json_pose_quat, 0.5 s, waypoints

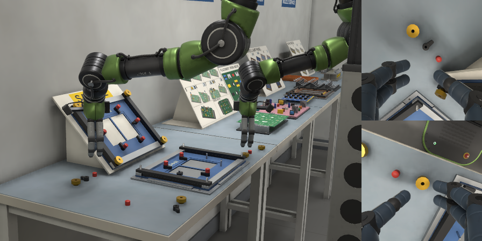R 271 -197 52, 0 0 -100, -42 91 1, 31, tips 0 -25 145, 12 24 147, -12 24 146. L 561 245 88, 0 1 -100, 66 -75 0, 33, tips 0 26 145, 12 -25 147, -12 -24 146. Base. Camera -228 1308 468, 43 -88 -22, -89 -45 3
{"right": {"position": [0.271, -0.197, 0.052], "rotation": [0.001, 0.217, -0.976, -0.003], "gripper": 0.031, "thumb": [0.000, -0.025, 0.145], "index": [0.012, 0.024, 0.147], "middle": [-0.012, 0.024, 0.146]}, "left": {"position": [0.561, 0.245, 0.088], "rotation": [0.003, -0.937, -0.350, -0.001], "gripper": 0.033, "thumb": [0.000, 0.026, 0.145], "index": [0.012, -0.025, 0.147], "middle": [-0.012, -0.024, 0.146]}, "base": [0.000, 0.000, 0.000]}

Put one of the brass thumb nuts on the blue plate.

{"right": {"gripper": 0.032, "thumb": [0.000, -0.025, 0.146], "middle": [-0.012, 0.024, 0.147]}, "left": {"position": [0.589, 0.298, 0.053], "rotation": [-0.001, -0.907, -0.422, -0.001], "thumb": [0.000, 0.025, 0.146]}}
